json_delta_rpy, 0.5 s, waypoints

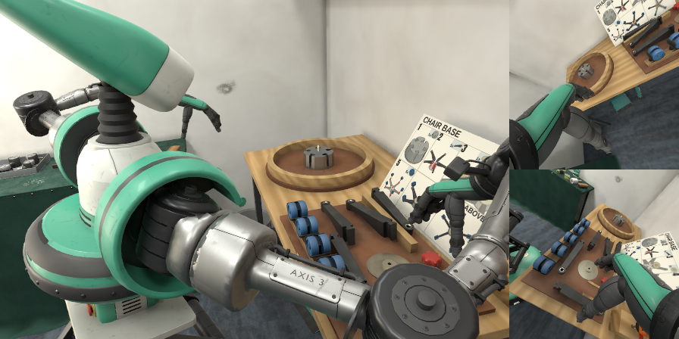R 492 -322 214, -17 6 -98, 36 93 0, 96, tips 15 -12 123, 21 106 124, 4 106 125, -13 107 122, -28 104 102. L 388 432 272, 1 0 -100, -97 25 -1, 96, tips 15 12 123, 21 -106 124, 4 -106 125, -13 -107 122, -28 -104 102. Base. Camera -76 -624 637, 48 77 -41, 82 -56 -9

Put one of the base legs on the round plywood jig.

{"right": {"position": {"x": -1.1, "y": 0.1, "z": -69.5}, "rotation": {"roll": 0.0, "pitch": 0.1, "yaw": 0.5}, "grip": 0.73, "thumb": {"thumb_x": 0.2, "thumb_y": 18.5, "thumb_z": 1.2}, "index": {"index_x": -0.1, "index_y": -18.3, "index_z": 1.2}, "middle": {"middle_x": 0.0, "middle_y": -17.7, "middle_z": 0.0}, "ring": {"ring_x": 0.1, "ring_y": -18.0, "ring_z": 0.1}, "little": {"little_x": 1.0, "little_y": -11.8, "little_z": 6.2}}}
